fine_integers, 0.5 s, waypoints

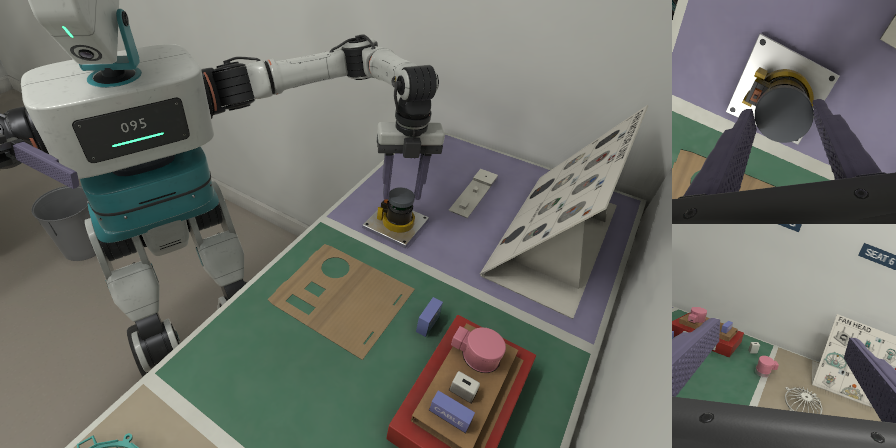R 445 -173 1166, 85 52 -7, 52 -83 19, 128. L 414 479 899, -1 0 -100, 50 87 -1, 59. Base. Camera 1029 -46 1531, -64 37 -68, 50 87 1
44456,-17290,116633,-19949,-7737,-19595,12800,41435,47900,89943,-8040,-30315,78,5909,0,0,0

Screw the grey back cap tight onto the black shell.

44448,-17300,116632,-19952,-7734,-19602,12800,41649,47786,89318,-8054,-30342,69,5015,-2,0,0
